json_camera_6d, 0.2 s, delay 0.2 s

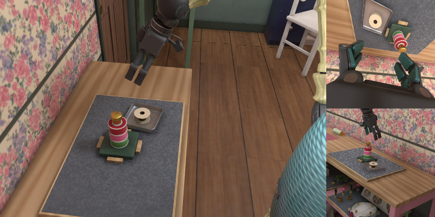R -75 -114 861, -44 68 58, -19 56 -81, 90. Camera 730, 2 -75 -66
{"arm": {"position": [-0.075, -0.114, 0.861], "rotation": [0.875, 0.469, 0.118, -0.191, 0.560, -0.806], "gripper": 0.090}}

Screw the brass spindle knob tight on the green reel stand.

{"done": true}
